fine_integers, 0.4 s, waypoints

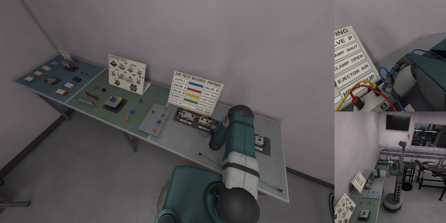R 620 0 913, 75 53 -41, 59 -80 5, 0, tips 20 36 106, 18 58 108, 6 45 62. Base. Head 18 55. Camera 8 195 1800, 55 18 -82, 31 -95 0
62003,45,91269,-22746,-7942,-15043,17,2029,3609,10568,1839,5769,10769,624,4482,6231,0,0,0,3130,9576

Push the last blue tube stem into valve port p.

61740,201,89869,-22794,-7893,-14970,55,2042,5491,9466,2295,3764,9317,622,4480,6241,-7,0,4,3130,9574
